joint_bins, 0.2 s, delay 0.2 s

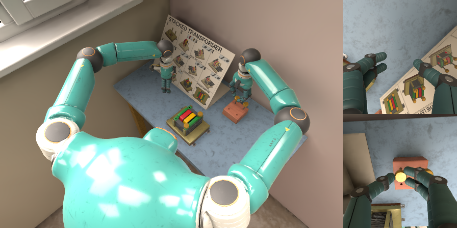R joints 83 45 -69 67 -94 87 -26, 572 -201 95, -1 0 -100, -43 -90 0, 16, tips 0 -17 145, 12 15 147, -12 17 147. L joints 90 42 -84 74 -86 78 60, 541 135 76, -1 0 -100, 98 18 0, 49, tips 0 34 146, 12 -32 147, -12 -32 147. Torso joints 485. Base. Camera -96 -183 916, 48 24 -84, 37 -93 -6

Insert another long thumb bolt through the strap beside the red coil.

134 131 130 129 132 135 129 2 128 128 128 128 128 128 128 128 128 128 128 128 128 128 128 128 99 128 128 128 128 128 128 128 128 128 128 128 128 128
